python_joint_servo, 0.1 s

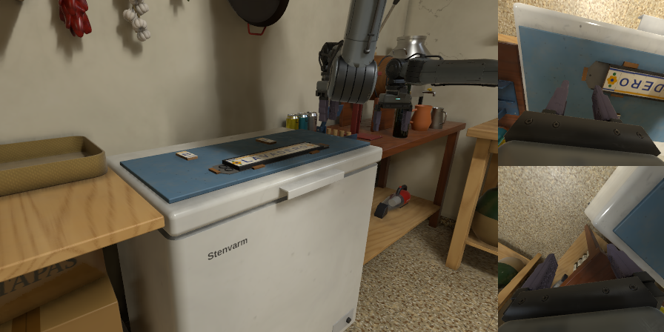R joints 14 -7 -29 80 6 -96 24, 463 -15 64, 0 0 -100, 0 100 0, 94. L joints -2 6 -10 109 19 -107 31, 406 233 111, 0 0 -100, -64 77 0, 45. Torso joints 594. Base. Camera -629 492 271, 95 2 -31, 2 -100 0
right.servo_j([0.238, -0.124, -0.511, 1.400, 0.105, -1.669, 0.420])
right.gripper.move(0.094)
left.servo_j([-0.043, 0.104, -0.170, 1.911, 0.337, -1.866, 0.549])
left.gripper.move(0.045)
torso.move(0.594)
base.move(0.000, 0.000, 0.000)

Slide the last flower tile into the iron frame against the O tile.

finish()
